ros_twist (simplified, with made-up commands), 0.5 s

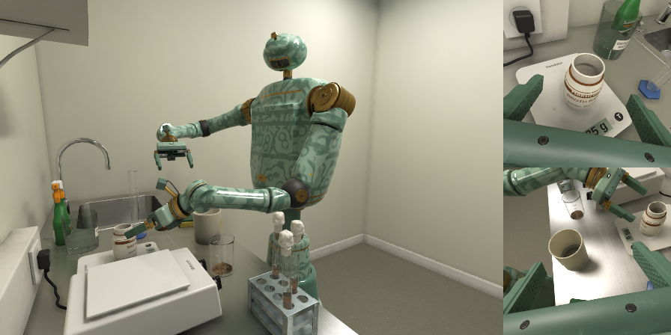R 426 -173 260, 6 82 -57, 100 -8 0, 109. L 592 38 120, 68 -56 -46, -64 -77 0, 105. Camera 697 823 406, -52 -84 -15, -85 53 0

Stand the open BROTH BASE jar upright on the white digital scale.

right_twist: {linear: {x: 0.000, y: 0.000, z: 0.000}, angular: {x: 0.00, y: 0.00, z: 0.00}}
right_gripper: {position: 0.109}
left_twist: {linear: {x: -0.047, y: 0.034, z: 0.064}, angular: {x: 0.04, y: 0.06, z: -0.06}}
left_gripper: {position: 0.110}
